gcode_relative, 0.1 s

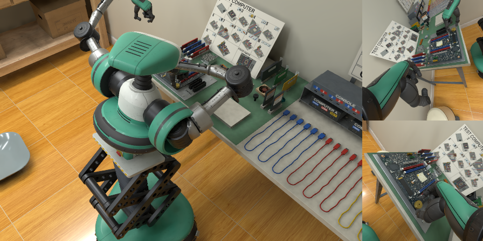R 362 123 902, 0 0 -100, 91 42 0, 20, tips 14 23 124, 15 71 126, 7 45 70, -10 40 62, -22 40 56. L 458 498 1023, 0 0 -100, -50 87 0, 22, tips 17 -21 106, 17 -72 108, 6 -44 74, -10 -41 66, -21 -39 59. Base. Camera -407 -819 1964, 43 51 -74, 76 -65 -1

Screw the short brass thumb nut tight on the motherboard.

T1 G91 G1 X0.5 Y-0.7 Z0.0 A-0.3 B-0.1 C11.5 S19.8
T1 M100 (ring) 0.0 -0.1 1.3
T1 M100 (little) -0.2 -0.1 1.0
T2 G91 G1 X0.0 Y0.0 Z0.0 A0.0 B0.0 C0.0 S22.1
